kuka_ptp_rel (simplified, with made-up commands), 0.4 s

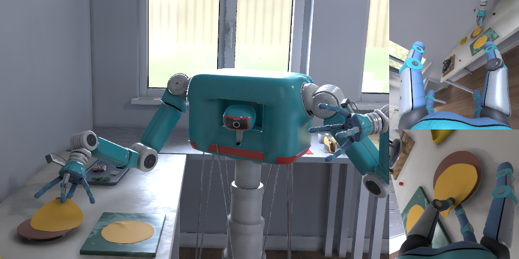R joints 28 14 14 89 30 -75 154, 615 -325 70, 68 27 -68, -63 -26 -73, 0, tips 0 -6 124, 90 0 114, 0 6 127, -89 0 114. L joints -10 33 53 140 -71 76 -122, 303 360 317, 70 -70 -15, -71 -69 -11, 126, tips 0 73 123, 73 0 123, 0 -73 123, -73 0 123. Torso joints 445. Base. Camera 1505 676 569, -84 -51 -21, -52 85 2

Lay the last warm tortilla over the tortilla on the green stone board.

R: PTP_REL {A1 9.22, A2 1.36, A3 1.43, A4 1.04, A5 -1.65, A6 -9.53, A7 4.11}
R: SET_index({index_x -4.5, index_y 0.0, index_z 2.5})
R: SET_ring({ring_x 3.1, ring_y 0.0, ring_z 1.7})
L: PTP_REL {A1 -0.01, A2 0.01, A3 0.05, A4 -0.01, A5 0.05, A6 0.01, A7 0.00}
